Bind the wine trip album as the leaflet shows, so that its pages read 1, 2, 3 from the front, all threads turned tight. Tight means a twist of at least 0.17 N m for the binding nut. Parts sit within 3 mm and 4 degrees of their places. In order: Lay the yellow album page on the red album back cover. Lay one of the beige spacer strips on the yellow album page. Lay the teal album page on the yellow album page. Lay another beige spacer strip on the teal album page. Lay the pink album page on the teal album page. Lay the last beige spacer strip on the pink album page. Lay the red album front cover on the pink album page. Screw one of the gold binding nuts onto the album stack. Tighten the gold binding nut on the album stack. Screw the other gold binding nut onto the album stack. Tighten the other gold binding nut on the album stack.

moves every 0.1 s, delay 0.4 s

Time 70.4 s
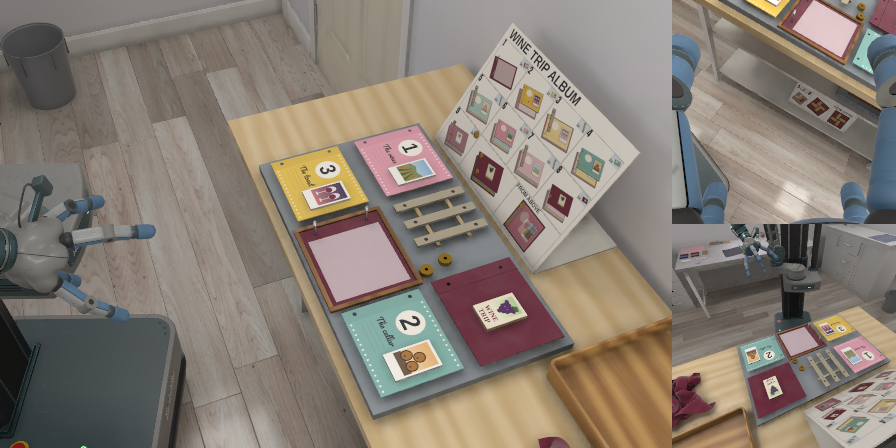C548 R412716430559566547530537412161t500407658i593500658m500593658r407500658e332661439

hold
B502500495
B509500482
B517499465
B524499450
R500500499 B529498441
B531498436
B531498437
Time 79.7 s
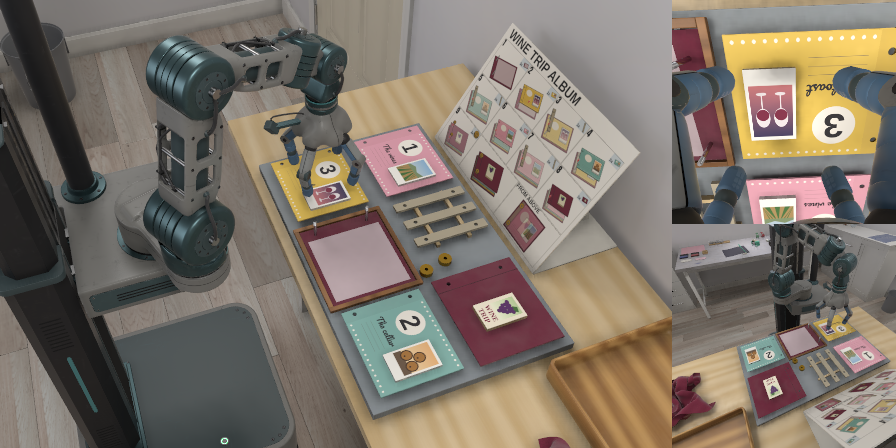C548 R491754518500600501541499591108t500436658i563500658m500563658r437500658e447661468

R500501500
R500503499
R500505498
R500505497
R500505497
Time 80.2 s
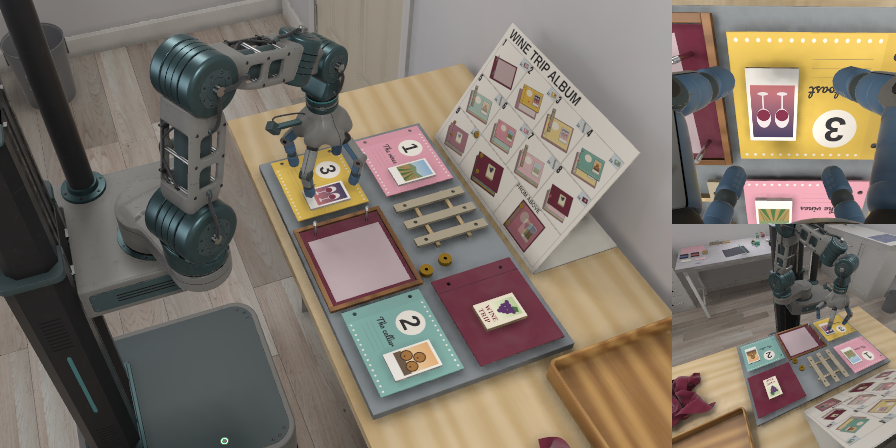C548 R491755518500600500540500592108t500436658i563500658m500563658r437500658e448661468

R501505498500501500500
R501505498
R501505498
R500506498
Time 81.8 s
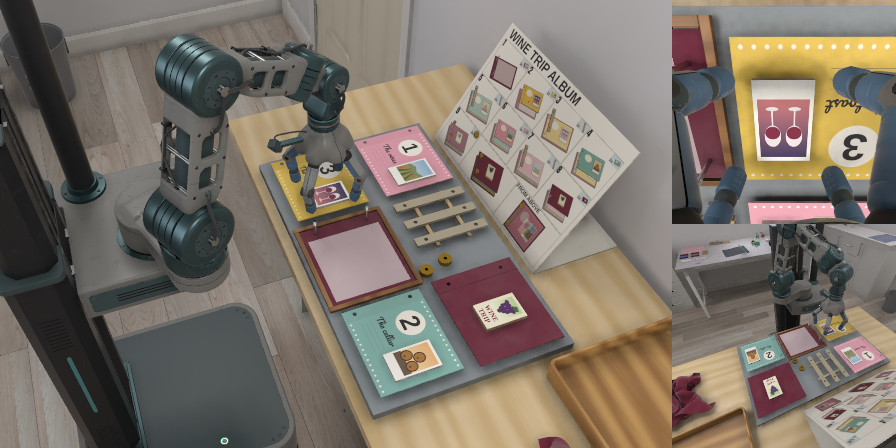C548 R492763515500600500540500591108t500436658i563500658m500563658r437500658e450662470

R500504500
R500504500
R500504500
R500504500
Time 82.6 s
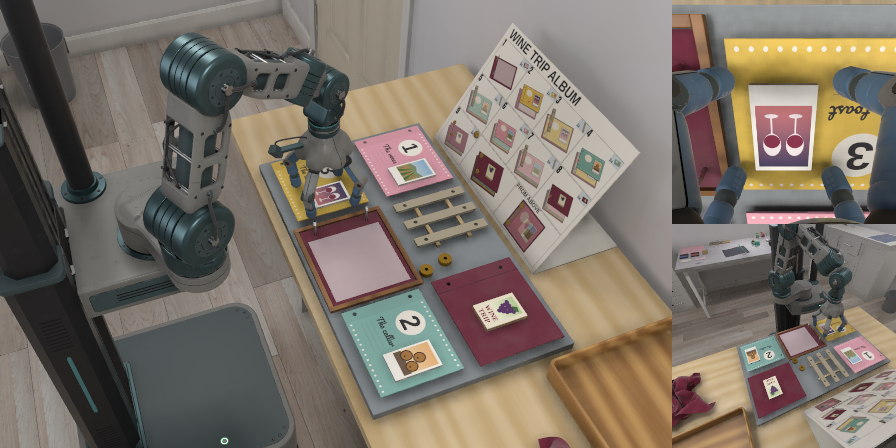C548 R492767515500600500540500591108t500436658i563500658m500563658r437500658e451663471

hold
hold
hold
hold
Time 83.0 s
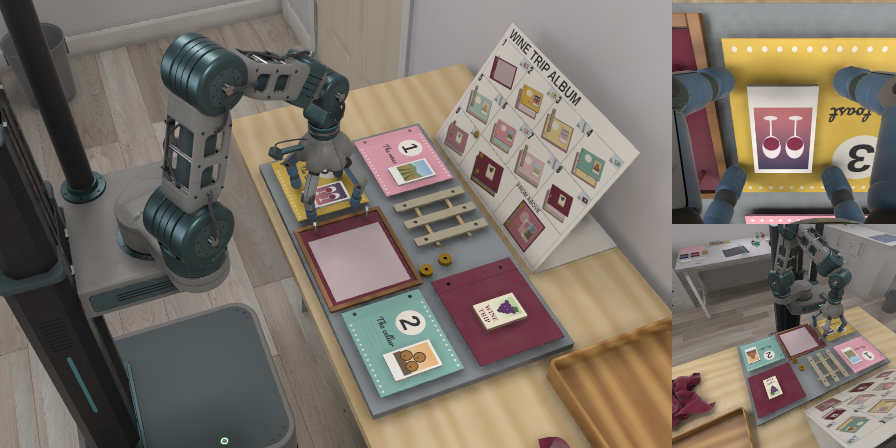C548 R492767515500600500540500591108t500436658i564500658m500563658r437500658e451663471

R500499500500501500500t500503500i497500500m500497500r503500500
R501499500t500512500i489500500m500489500r511500500
Ri489500500m500489500r511500500
Rt500512500i488500500m500488500r512500500
Rt500512500i488500500m500488500r512500500
Rt500512500i488500500m500488500r512500500
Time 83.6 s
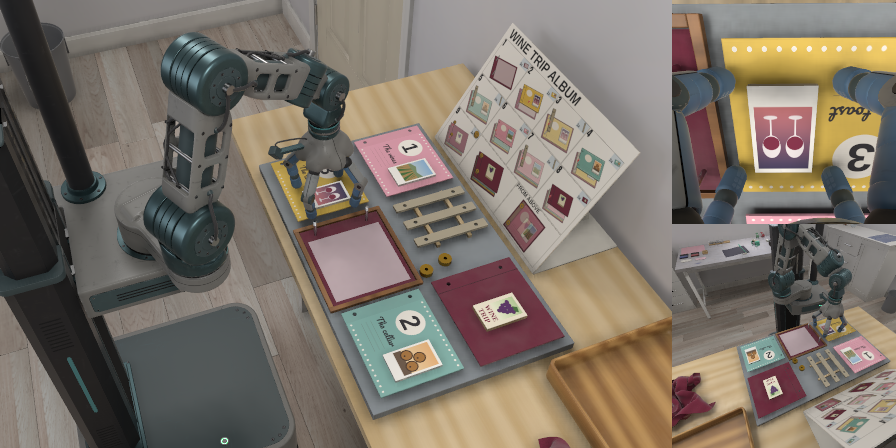C548 R492767515500600500541500591102t500440658i561500658m500561658r440500658e451663471

Rt500507500i488500500m500488500r512500500
Rt500504498i493500498m500492498r507500498
Rt500508498i489500497m500489497r511500497
R500502499t500509498i489500497m500488497r511500497
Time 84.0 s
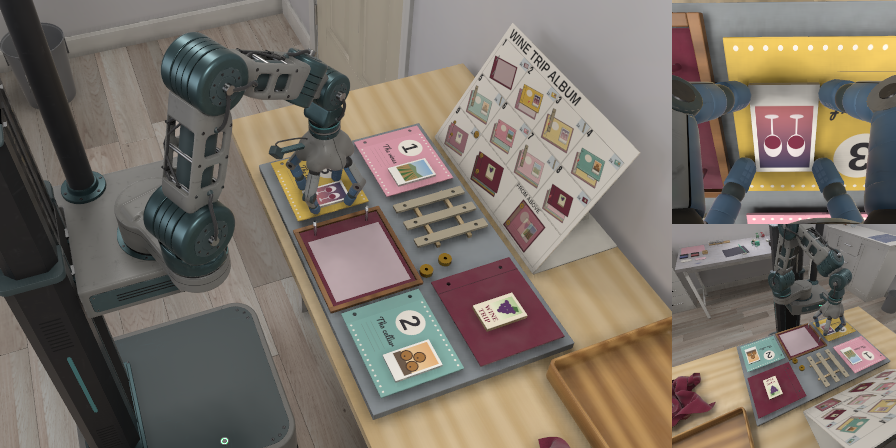C548 R492767515500600500541500591074t500455658i547500658m500548658r453500658e451663471

Ri489500497m500489497r511500497
Rt500509498i488500497m500487497r512500497
Rt500510498i486500497m500486497r514500497
Rt500511497i485500496m500485496r515500496
Rt500512497i484500495m500483495r516500495
Ri482500495m500482495r518500495
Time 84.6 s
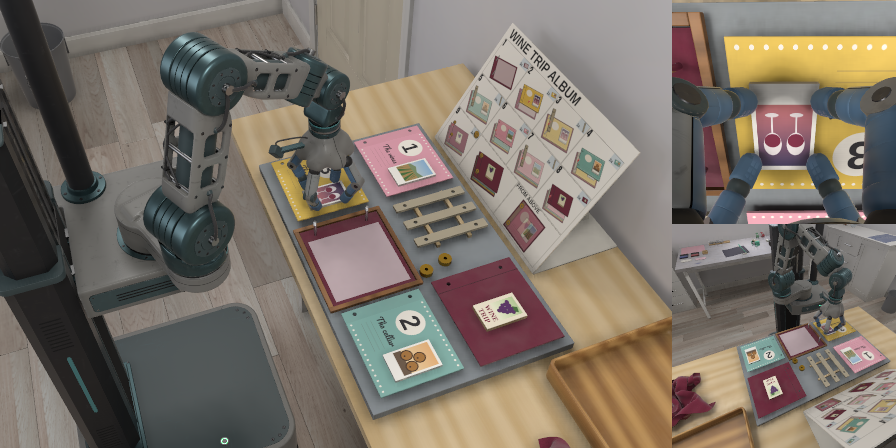C548 R492767515500600500541500591065t500458657i542500657m500542657r459500657e451663471

Rt500513496i481500494m500481494r519500494
Rt500514496i480500494m500480494r520500494
Rt500515496i479500493m500478493r521500493
Rt500516495i477500492m500477492r523500492
hold
Rt500517494i475500491m500475491r525500491
Rt500518495i474500491m500473491r526500491
R500500499t500519494i472500490m500472490r527500490
R500493499t500520493i471500489m500471489r529500489
R501483498
R503472493t500522493i469500488m500469488r531500488
R506469483t500522492i468500487m500468487r532500487
R512479467t500523492i467500486m500466486r533500486
R517492454t500524492i465500486m500465486r534500486
R519499448500500500500t500525491i464500485m500464485r535500485
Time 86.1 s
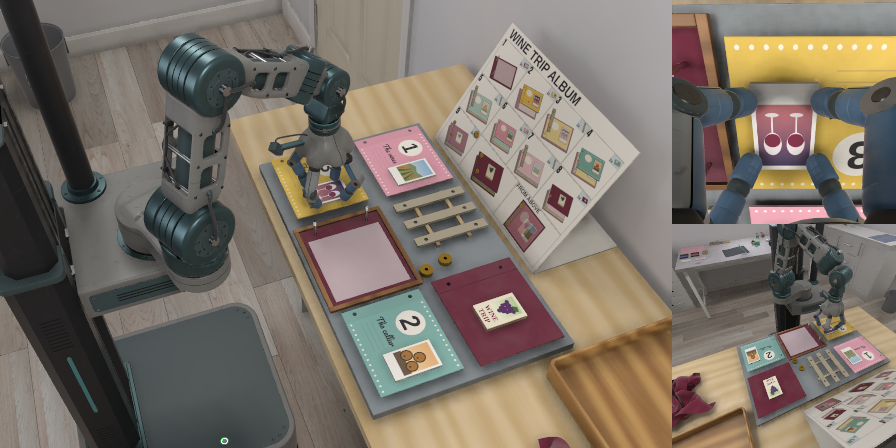C548 R493762514500600500541500591065t500459657i542500657m500542657r459500657e448662468

R519500447i463500484m500463484r537500484
R519500448t500526490i462500483m500462483r538500483
R519500449
R517501453t500528489i460500481m500460481r540500481
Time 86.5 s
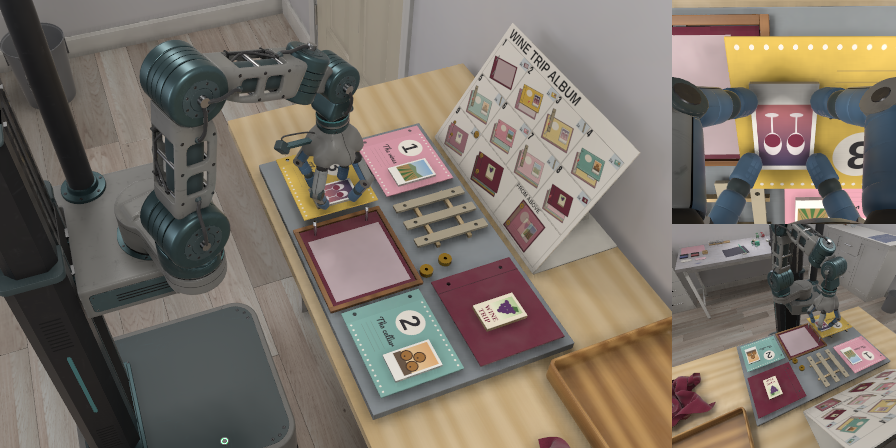C548 R499755499500600500541500591065t500459657i542500657m500542657r459500657e444661461

R514502460
R510503472t500529488i459500480m500458480r541500480
R506505484
R503503493
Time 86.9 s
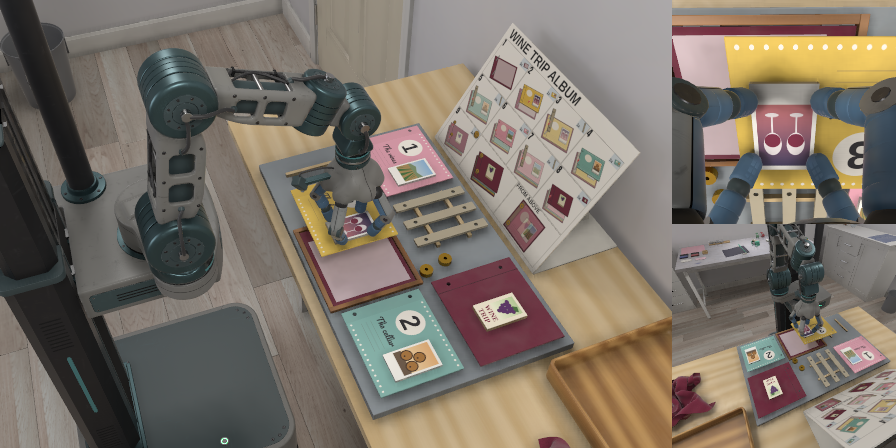C548 R507755477500600501541500591065t500459657i542500657m500542657r459500657e444661456

R501501497
hold
hold
hold
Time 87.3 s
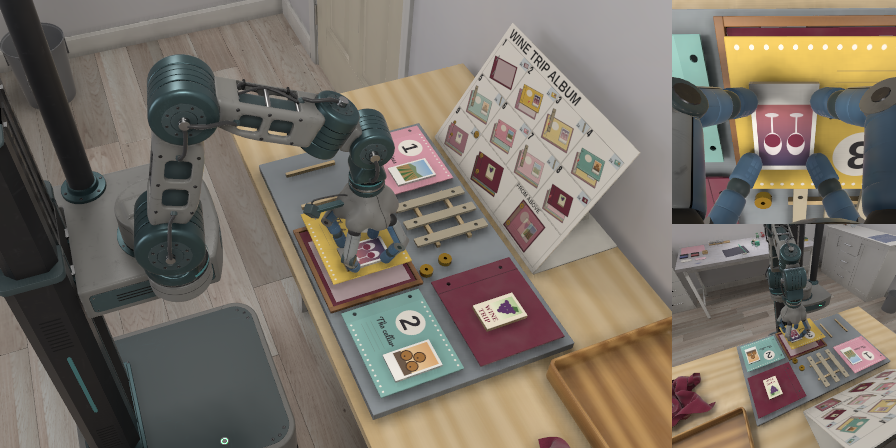C548 R511756467500600500541500591065t500459657i542500657m500542657r459500657e446662455

R501502501
R501504501500499500500
R500504500
R500503500
R500503500
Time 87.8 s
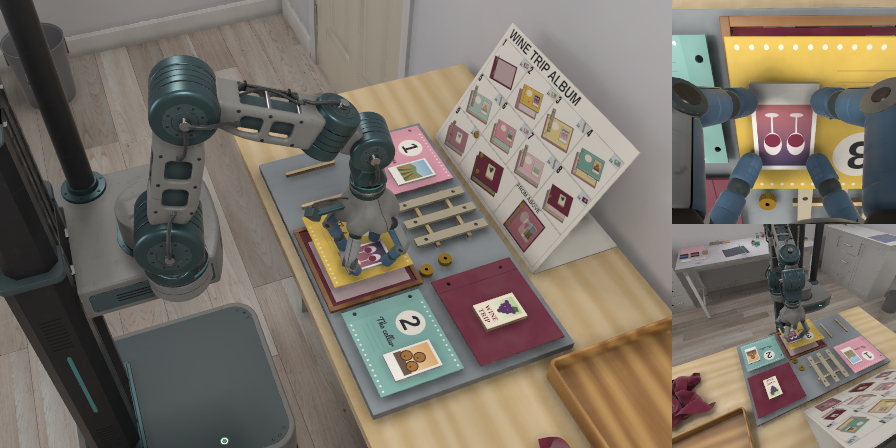C548 R511756466500600500541500591065t500459657i542500657m500542657r459500657e446662455

R500503500
R500502500
hold
hold
